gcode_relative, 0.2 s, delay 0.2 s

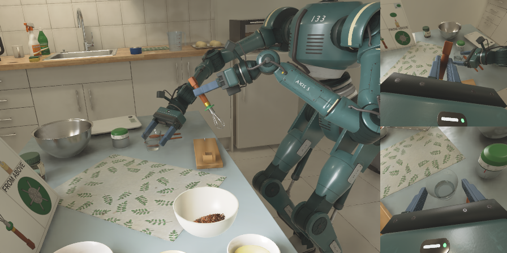R 678 -70 40, 75 34 -57, 42 -91 1, 84. L 573 103 229, 80 -47 -38, -57 -80 -21, 16. Base. Camera 916 936 450, -33 -88 -34, -93 37 -5

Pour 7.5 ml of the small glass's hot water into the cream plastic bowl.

T2 G91 G1 X0.6 Y-1.1 Z1.0 A-1.4 B0.7 C0.5 S0.2
